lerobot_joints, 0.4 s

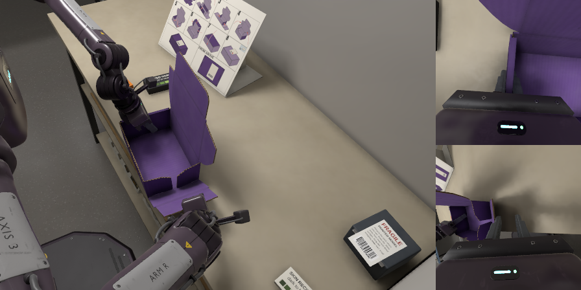R joints 52 83 -93 113 -21 5 118, 404 -254 921, 34 53 -78, -5 -82 -58, 31. L joints 55 43 -98 109 -43 -53 131, 422 119 863, 43 -2 -90, -6 -100 0, 9. Torso joints 851. Base. Camera 198 -618 1665, 35 55 -76, 87 -48 6
{"right_j1.pos": 51.9, "right_j2.pos": 83.5, "right_j3.pos": -93.4, "right_j4.pos": 113.0, "right_j5.pos": -21.1, "right_j6.pos": 4.9, "right_j7.pos": 118.5, "right_grip.pos": 28, "left_j1.pos": 55.4, "left_j2.pos": 43.3, "left_j3.pos": -97.8, "left_j4.pos": 108.6, "left_j5.pos": -43.1, "left_j6.pos": -52.9, "left_j7.pos": 130.6, "left_grip.pos": 9, "t1.pos": 850.5, "forward.pos": 0.0, "left.pos": 0.0, "turn_left.pos": 0.0}

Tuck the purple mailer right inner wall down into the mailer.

{"right_j1.pos": 51.5, "right_j2.pos": 80.7, "right_j3.pos": -94.4, "right_j4.pos": 115.0, "right_j5.pos": -13.3, "right_j6.pos": 10.1, "right_j7.pos": 123.6, "right_grip.pos": 82, "left_j1.pos": 55.2, "left_j2.pos": 42.7, "left_j3.pos": -99.5, "left_j4.pos": 107.4, "left_j5.pos": -39.3, "left_j6.pos": -53.1, "left_j7.pos": 128.5, "left_grip.pos": 7, "t1.pos": 850.8, "forward.pos": -0.1, "left.pos": 0.0, "turn_left.pos": 0.0}
